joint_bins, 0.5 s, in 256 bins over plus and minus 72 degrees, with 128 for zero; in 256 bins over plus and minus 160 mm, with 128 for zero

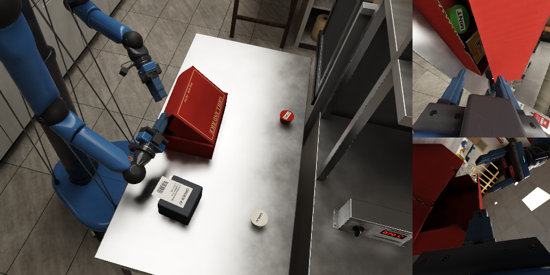R joints 12 -3 74 100 -97 -66, 411 -62 161, 13 97 20, -75 -3 66, 2. L joints -25 -33 126 19 -40 67, 358 35 149, 63 -52 -57, 44 -37 82, 60. Torso joints 815. Base. Camera 696 -756 1067, -11 58 -81, 96 26 6

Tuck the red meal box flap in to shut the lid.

128 128 128 128 128 128 0 129 129 127 129 127 127 163 128 128 128 128
